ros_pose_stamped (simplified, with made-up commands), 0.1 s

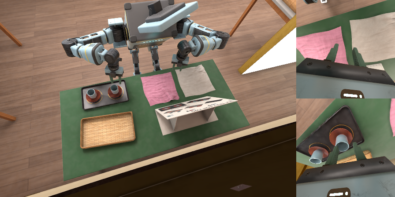R 448 -323 120, 27 -7 -96, 33 94 2, 45. L 426 135 116, 4 0 -100, 42 91 1, 45. Base. Camera 989 -262 999, -38 13 -91, 23 97 4
right_pose: {position: {x: 0.4478, y: -0.3232, z: 0.1199}, orientation: {x: 0.170, y: 0.976, z: -0.011, w: 0.138}}
right_gripper: {position: 0.0453}
left_pose: {position: {x: 0.4263, y: 0.1353, z: 0.1155}, orientation: {x: 0.213, y: 0.977, z: 0.003, w: 0.019}}
left_gripper: {position: 0.0446}
base: {forward: 0.0000, left: 0.0000, turn_left: 0.000}

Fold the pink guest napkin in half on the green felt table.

right_pose: {position: {x: 0.4379, y: -0.2829, z: 0.1300}, orientation: {x: 0.295, y: 0.949, z: -0.008, w: 0.112}}
left_pose: {position: {x: 0.4200, y: 0.1288, z: 0.1085}, orientation: {x: 0.330, y: 0.944, z: -0.001, w: 0.015}}
